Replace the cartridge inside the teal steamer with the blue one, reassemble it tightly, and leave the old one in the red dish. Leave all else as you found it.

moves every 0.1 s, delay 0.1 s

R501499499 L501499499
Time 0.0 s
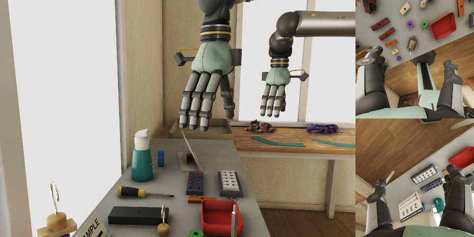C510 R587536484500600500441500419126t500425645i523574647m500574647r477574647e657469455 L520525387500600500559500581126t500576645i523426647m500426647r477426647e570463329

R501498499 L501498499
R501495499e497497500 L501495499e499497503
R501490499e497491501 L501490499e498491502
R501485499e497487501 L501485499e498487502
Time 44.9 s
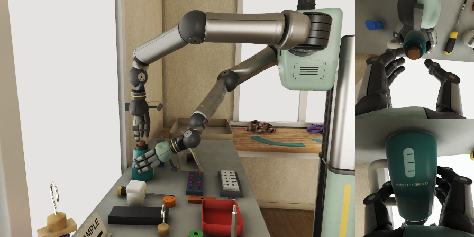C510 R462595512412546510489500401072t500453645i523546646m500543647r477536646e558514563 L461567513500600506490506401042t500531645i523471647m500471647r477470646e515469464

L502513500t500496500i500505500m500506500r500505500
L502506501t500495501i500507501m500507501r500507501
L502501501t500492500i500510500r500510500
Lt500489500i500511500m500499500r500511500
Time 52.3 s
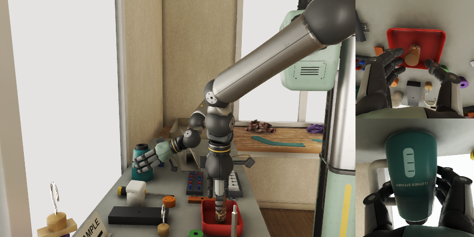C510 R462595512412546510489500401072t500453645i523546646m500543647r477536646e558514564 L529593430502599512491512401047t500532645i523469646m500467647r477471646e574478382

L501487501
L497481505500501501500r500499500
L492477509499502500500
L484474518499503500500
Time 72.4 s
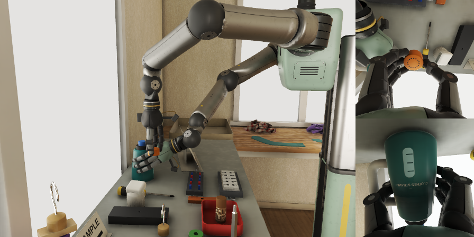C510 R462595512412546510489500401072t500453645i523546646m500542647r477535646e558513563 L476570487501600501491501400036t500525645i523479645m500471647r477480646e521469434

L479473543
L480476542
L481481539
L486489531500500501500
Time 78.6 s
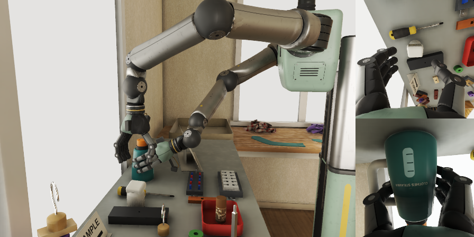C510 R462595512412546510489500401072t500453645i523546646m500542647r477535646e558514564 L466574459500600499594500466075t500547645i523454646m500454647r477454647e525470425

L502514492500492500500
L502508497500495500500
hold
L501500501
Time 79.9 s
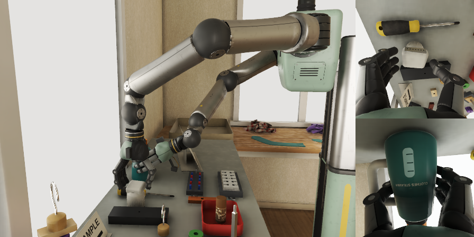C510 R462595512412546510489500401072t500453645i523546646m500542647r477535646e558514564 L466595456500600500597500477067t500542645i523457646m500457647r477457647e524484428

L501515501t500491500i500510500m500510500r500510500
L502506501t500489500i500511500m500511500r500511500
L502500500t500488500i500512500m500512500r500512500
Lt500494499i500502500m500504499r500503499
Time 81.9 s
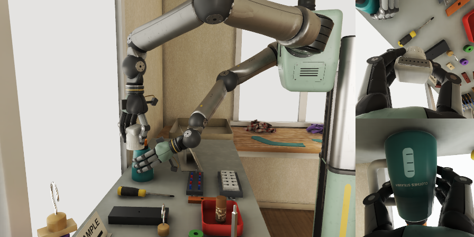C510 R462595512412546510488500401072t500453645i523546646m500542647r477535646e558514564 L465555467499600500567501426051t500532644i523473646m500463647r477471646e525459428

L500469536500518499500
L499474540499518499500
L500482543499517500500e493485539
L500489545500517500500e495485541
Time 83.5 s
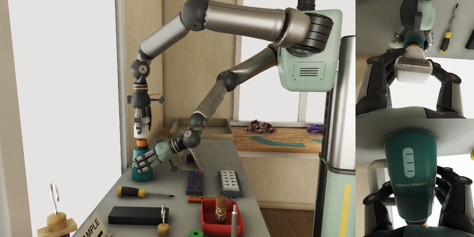C510 R462595512412546510489500401072t500453645i523546646m500542647r477535646e558514564 L463559513500600500491500400051t500532644i523473646m500463647r477471646e517459467

hold
hold
L503500501500496500500
L505503502501492500500
L504507501500494500500
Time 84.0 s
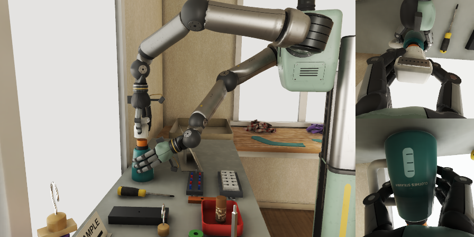C510 R462595512412546510489500401072t500453645i523546646m500542647r477535646e558514564 L463559513500600500493500400051t500532644i523473646m500463647r477471646e517459467

L503509500
L502509501500500500500
L502509501
L502510501
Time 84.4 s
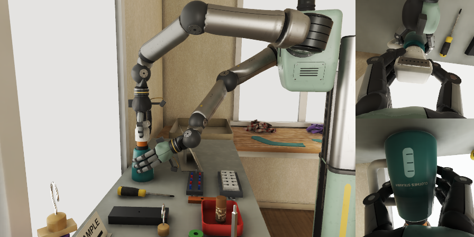C510 R462595512412546510489500401072t500453645i523546646m500542647r477535646e558514564 L464563514500600500499500400051t500532644i523473646m500463647r477471646e516462467

L502510500
L501509500
L501509500
L502505501
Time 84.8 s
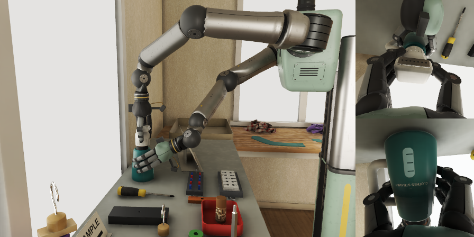C510 R462595512412546510489500401072t500453645i523546646m500542647r477535646e558514564 L464568514500600500498500400051t500532644i523473646m500463647r477471646e516465468

hold
hold
hold
L502500502499506500500
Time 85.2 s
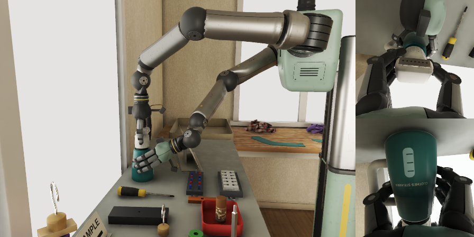C510 R462595511412546510489499401072t500453645i523546646m500542647r477535646e558514564 L464569513500600501499501400051t500532644i523474646m500464647r477471646e516466467

L502500501499514500500e500503506
L501500501500531500500
L501500500500547500500e500500505
L501500501499553501500e500503505
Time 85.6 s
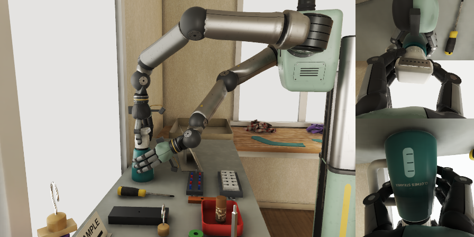C510 R462595511412546510489499401072t500453645i523546646m500542647r477535646e558514564 L464569513500600501474501403051t500532644i523474646m500464647r477471646e516466467

L501500501499554501500e500507506
L501500501499555500500m500530491r500519495e500505507
L501500500499555500500e500503507
L501500500499555501500e500503506
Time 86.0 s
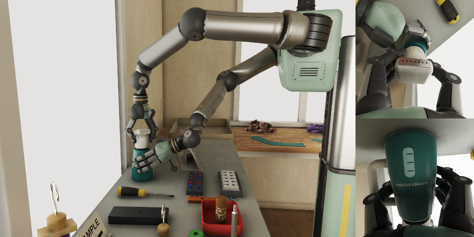C510 R462595512412546510488500401072t500453645i523546646m500542647r477535646e558514564 L463570513501600501407501463051t500532644i523474646m500464647r477471646e516467469

L501500500500555501500e500502504
L501500500500555501500e500502504
L501500500500555501500e500502505
L501500500500555501500e501503507
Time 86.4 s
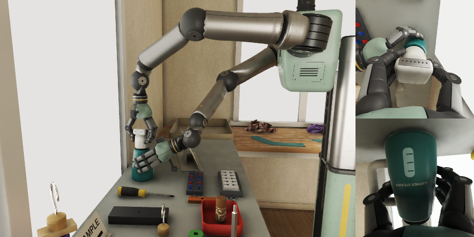C510 R462595512412546510488500401072t500453645i523546646m500542647r477535646e558514563 L463570514500600501410500544051t500532644i523474646m500464647r477471646e516466469

L502500501500554501500e501504506
L502500501500554501500e500504503
L502500500500554500500e499504502
L502500500500547500500
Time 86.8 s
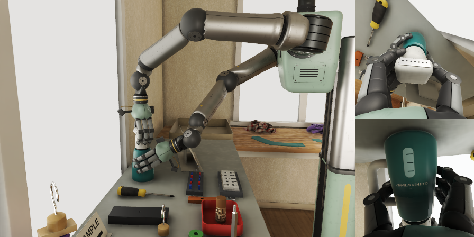C510 R462595512412546510488500401072t500453645i523546646m500542647r477535646e558514564 L463570514500600500462500592051t500532644i523474646m500464646r477471646e516467470

L502500500500538500500t500470490i500513497m500523495r500514497e500500503
L502500500500530500500t500490498i500504499m500508499r500505499e499505500
L501500500500522500500t500501500i500499500m500499500r500499500
L501500499500511500500
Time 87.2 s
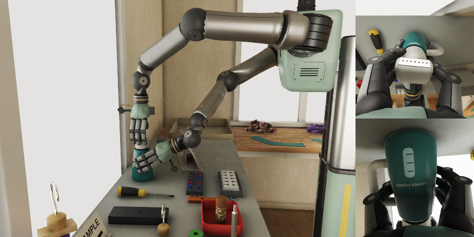C510 R462595512412546510488500401072t500453645i523546646m500542647r477535646e558514564 L463570514500600500525500597052t500534644i523473646m500464647r477471646e516467470

Li500499500m500499500r500499500
Lt500499500i500499500m500499500r500499500
Lt500501500i500497500m500497500r500497500
Lt500505500i500490500m500494500r500491500
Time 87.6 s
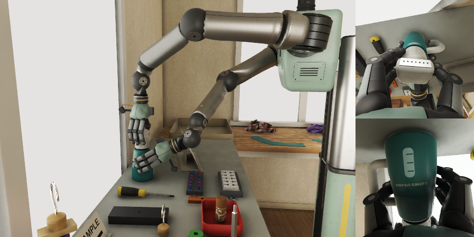C510 R462595512412546510488500401072t500453645i523546646m500542647r477535646e558514564 L463570514500600500531500595056t500536644i523472646m500462647r477470646e516467470

Rt500540491i500473496m500475496r500484496 Lt500510500i500486501m500491500r500488501
L501499500500494500500t500515500i500484501m500489500r500486501
L501499501500485500500t500515500i500486500m500488500r500487500
L501499501500468501500i500488500m500490500r500489500
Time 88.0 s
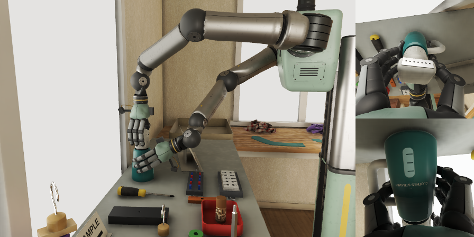C510 R462595512412546510488500401072t500453645i523546646m500542647r477535646e558514564 L463570514500600500524500597076t500546645i523457647m500452647r477457647e516467470

L501499500500453501500t500505500m500494500
L501499499500447500500t500502500i500496500m500498500
L501499499500445500500m500501500
L502499499500446500500m500502500
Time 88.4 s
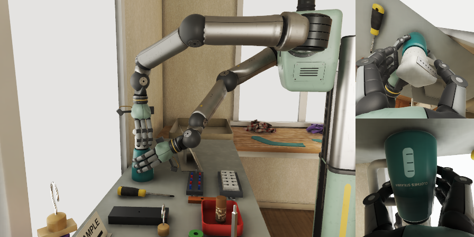C510 R462595512412546510488500401072t500453645i523546646m500542647r477535646e558514564 L462570514500600500446500584090t500553645i523448647m500445647r477449647e515473468

L502500499500446500500m500503500e500509502
L502499499500445500500e500503503
L502499499500445500500e500502503
L502499499500445501500e499501502
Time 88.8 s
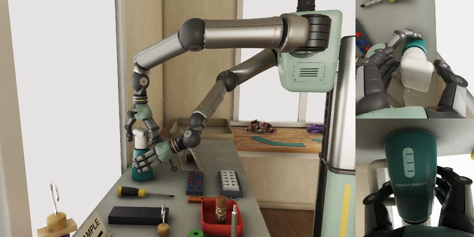C510 R462595512412546510488500401072t500453645i523546646m500542647r477535646e558514564 L463570513500600501404500527088t500553645i523448647m500448647r477448647e515475467

L503500499500446500500e500499503
L503499500500446500500
L503498500499445500500e500504505
L503499500500445500500e499499503
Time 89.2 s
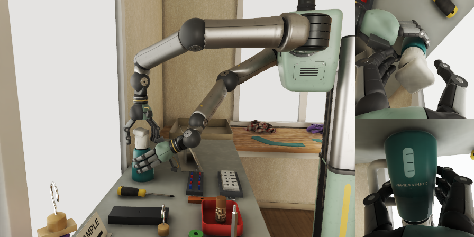C510 R462595512412546510489500401072t500453645i523546646m500542647r477535646e558514564 L463570513500600501415500447088t500553645i523448647m500448647r477448647e515475466

L503498501500445500500
L503499500500445500500e499501504
L503500500500446500500e500497505
L502498501500445501500
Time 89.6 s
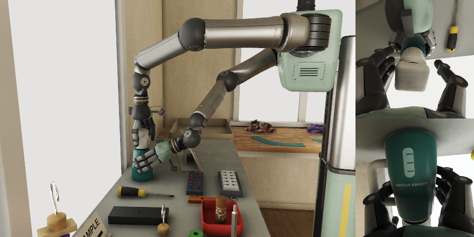C510 R462595512412546510488500401072t500453645i523546646m500542647r477535646e558514564 L463570513500600501492501400088t500553645i523448647m500448647r477448647e515474466

L503499502500445500500e500502505
L503500501500446500500e499498506
L502498502500447500500t500499500i500502500m500501500r500501500
L503499501500453500500t500495500i500505500m500505500r500505500e500504504
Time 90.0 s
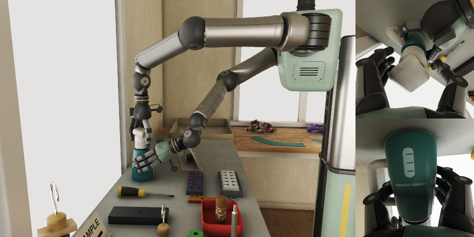C510 R462595512412546510489500401072t500453645i523546646m500542647r477535646e558514564 L464570513500600500560500420088t500553645i523448647m500448647r477448647e515474466

L502500500500461500500t500492500i500509500m500508500r500508500e500499505
L501498501500470501500t500489500i500511500m500511500r500511500
L502499501500478500500t500491500i500512500m500511500r500511500
L502499500500489500500t500493500i500512500m500512500r500512500
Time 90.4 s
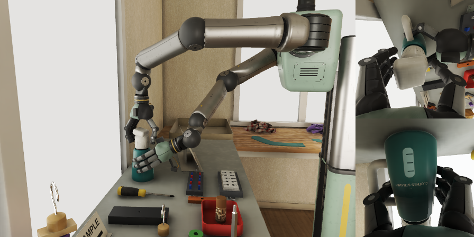C510 R462595512412546510488500401072t500453645i523546646m500542647r477535646e558514564 L464570514500600500593500463071t500546645i523458647m500457647r477457647e515474466

Lt500495500i500512500m500512500r500512500
L502499501500500500500t500494500i500512500m500499500r500512500
L502499501t500491500i500506500m500498500r500510500
Lt500489500i500505500r500505500
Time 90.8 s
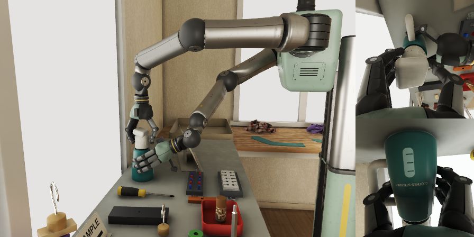C510 R462595512412546510489500401072t500453645i523546646m500542647r477535646e558514564 L464570514500600501595500469060t500539645i523471647m500462647r477470647e515475466

Lt500488500i500499500r500500499
Lt500497499i500503499m500503499r500504498
L502499500500505500500t500483495i500512497m500512498r500514496
L501499500500515500500t500469488i500521494m500520496r500523494
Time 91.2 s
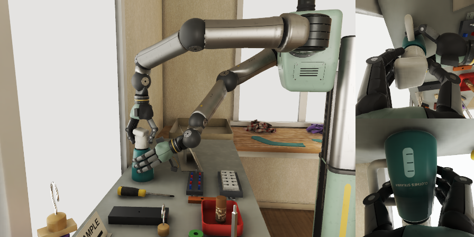C510 R462595512412546510488500401072t500453645i523546646m500542647r477535646e558514564 L464570514500600501595500468055t500534645i523471647m500461647r477470647e515475466

L502499499500529500500t500463484i500524493m500522496r500525493
L502499499500543500500t500462483i500524492m500523495r500525492
L502499499500552500500t500462483
L502499499500555500500e500486507
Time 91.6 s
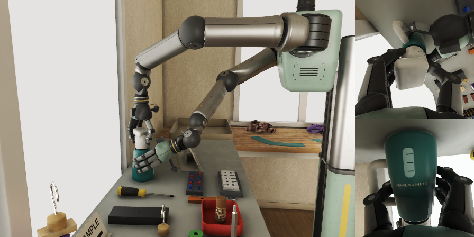C510 R462595512412546510488500401072t500453645i523546646m500542647r477535646e558514564 L464570514500600501558500419051t500533644i523473646m500464646r477472646e515472466

L501499499500554500500
L501499499499554500500
L501498499499555500500e500497506
L501498499500555500500e500502503
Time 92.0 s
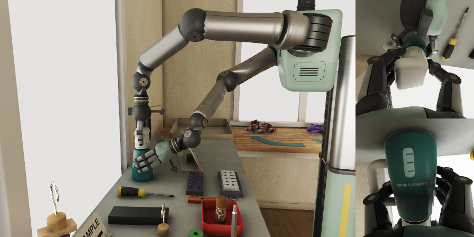C510 R462595512412546510488500401072t500453645i523546646m500542647r477535646e558514564 L463570513500600500490500400051t500532644i523473646m500464646r477472646e516467468

L501499499500554500500e500502504
L501499500499554500500e500501507
L501499500499555500500e500502507
L501499500500555500500e500503505
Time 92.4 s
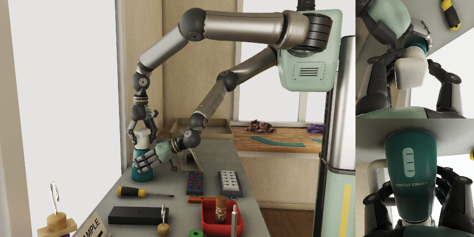C510 R462595512412546510488500401072t500453645i523546646m500542647r477535646e558514564 L463571513500600501420500440051t500532644i523473646m500464646r477472646e516467468

L500499500500555500500e500504505
L500499500500554500500e500504506
L501499500499554501500e500503505
L501499501499555501500e500503506
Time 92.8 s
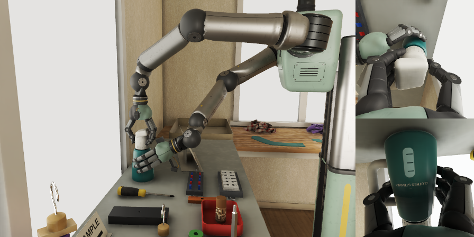C510 R462595512412546510489500401072t500453645i523546646m500542647r477535646e558514564 L463571513501600501402500519051t500532644i523473646m500464646r477472646e516467469

L501499501500555500500e500503506
L501499501500555500500e500503505
L501499500500555500500e500502505
L502499500500555500500e500501504
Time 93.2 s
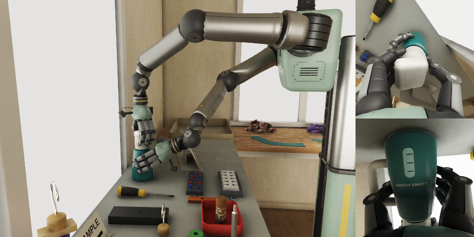C510 R462595512412546510488500401072t500453645i523546646m500542647r477535646e558514563 L463571514500600501448500586051t500533644i523473646m500464646r477472646e516468469

L502499500500553501500t500478493i500513497m500512498r500514497e501501505
L501499500500549501500t500498500i500501500m500501500r500501500e500501503
L501499500500538500500t500501500i500499500m500499500r500499500
L501499500500519500500i500499500
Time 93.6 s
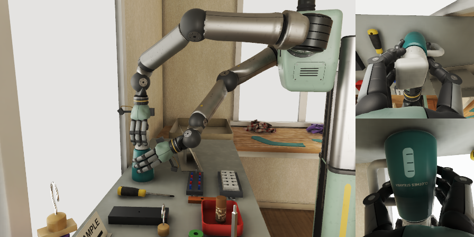C510 R462595512412546510488500401072t500453645i523546646m500542647r477535646e558514564 L463571514500600501522499598054t500535644i523473646m500463646r477472647e516467470

Lt500499500i500499500m500499500r500499500
Lt500499500i500499500m500498500r500499500
Lt500502500i500496500m500495500r500495500
Lt500507500i500489500m500492500r500486500
L501499500500497500500t500512500i500485500m500490500r500485500
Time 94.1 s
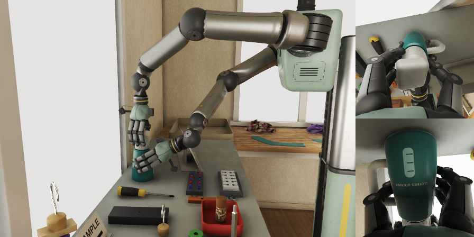C510 R462595512412546510488500401072t500453645i523546646m500542647r477535646e558514564 L463571514500600501531499595058t500537645i523471647m500461646r477470647e516466470

L501499501500491500500t500515500i500484500m500488500r500486500
L502499501500478501500t500513500i500486500m500488500r500488500
L502499500500461501500t500508500i500490500r500491500
L501499499500450500500m500496500
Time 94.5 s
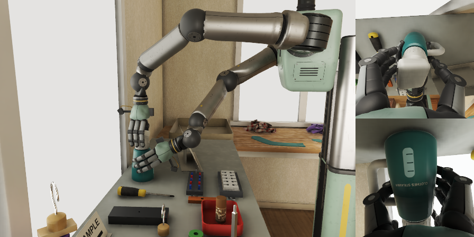C510 R462595512412546510488500401072t500453645i523546646m500542647r477535646e558514564 L463571514500600501507499600087t500551645i523452647m500447647r477452647e516469469

L501499499500446500500m500499500
L501499499500446500500m500501500
L502499499500446500500m500502500
L502499499500446500500m500503500e499509503
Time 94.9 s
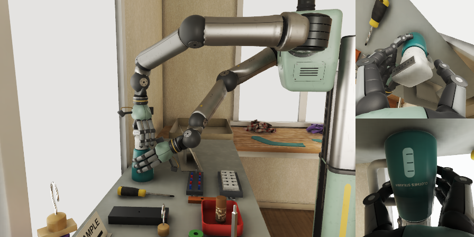C510 R462595512412546510488500401072t500453645i523546646m500542647r477535646e558514564 L462571514500600501431499573091t500553645i523449647m500445647r477448647e515474467

Re501502497 L502499499500446500500m500503500
L502499499500445500500e499503504
L503500499500446500500e499497505
Re501502498 L502498501500445500500
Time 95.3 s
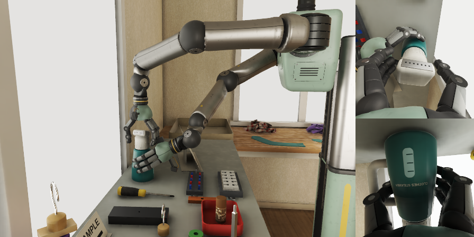C510 R462595512412546510488500401072t500453645i523546646m500542647r477535646e558514564 L463571513500600501400500509088t500553645i523449647m500447647r477448647e515476466

L504500500500445500500e499503504
Re499502499 L503499499500446500500e500496505
L502497500500445500500e500496504
L504500500500445500500e499504503
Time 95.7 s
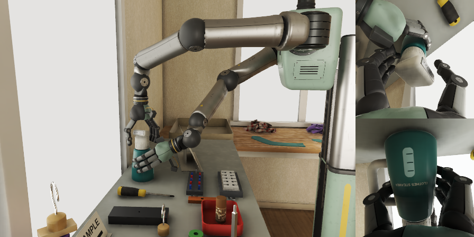C510 R462595512412546510489500401072t500453645i523546646m500542647r477535646e558513563 L463571513500600501426500432088t500553645i523449647m500448647r477448647e515474466

L502498501500445500500e500501504
L503500501500446500500e499502505
L503499501500445500500e499502504
L502498501500445500500e500501505
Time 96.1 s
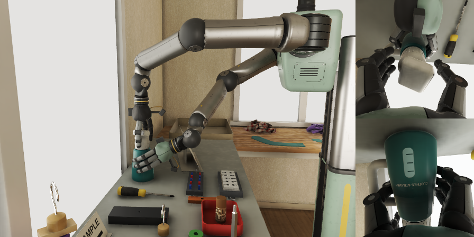C510 R462595512412546510488500401072t500453645i523546646m500542647r477535646e558514564 L464571513500600501501501400088t500553645i523449647m500448647r477448647e515475465

L502499501500446500500e499500506
L502499502500450500500t500497500i500503500m500503500r500503500e501502506
L502499502500457500500t500494500i500506500m500507500r500506500
L502500501500465500500t500491500i500509500m500510500r500509500e500502505
